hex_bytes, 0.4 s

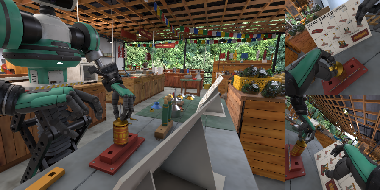R -139 140 345, 53 81 26, 73 -59 34, 56, tips 15 12 124, 24 82 125, 6 83 125, -10 40 66, -21 39 60. L -81 192 544, -6 97 -25, -81 10 58, 16, tips 15 -31 124, 24 -62 125, 6 -62 125, -10 -43 56, -22 -42 51. Base. Camera 336, 0 19 98, 100 -1 0

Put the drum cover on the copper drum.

8008008008008008006948008008008008008008008008008008008008008008007EB803857800800800FDE800800800800800800800800800800800800800800800800800800
